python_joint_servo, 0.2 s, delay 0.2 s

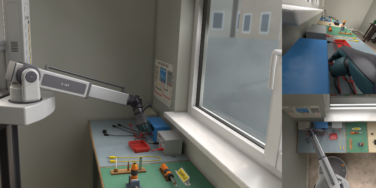R joints -47 72 276 -44 -88 156, 650 408 36, 48 -2 -88, -2 -100 1, 0, tips 9 53 116, 16 71 123, 6 33 71, -8 29 64, -17 31 57. Torso joints 690. Base. Camera 767 -1365 678, -10 97 -22, 99 11 4
arm.servo_j([-0.813, 1.255, 0.276, -0.765, -1.538, 2.717])
arm.gripper.move(0.000)
arm.move_thumb(0.009, 0.053, 0.116)
arm.move_index(0.016, 0.071, 0.123)
arm.move_middle(0.006, 0.033, 0.071)
arm.move_ring(-0.008, 0.029, 0.064)
arm.move_little(-0.017, 0.031, 0.057)
torso.move(0.690)
base.move(0.000, 0.000, 0.000)

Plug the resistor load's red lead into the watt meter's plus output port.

arm.servo_j([-0.811, 1.256, 0.276, -0.768, -1.533, 2.712])
arm.move_thumb(0.009, 0.052, 0.116)
arm.move_index(0.015, 0.072, 0.123)
arm.move_middle(0.006, 0.033, 0.070)
arm.move_ring(-0.009, 0.029, 0.064)
arm.move_little(-0.017, 0.031, 0.058)
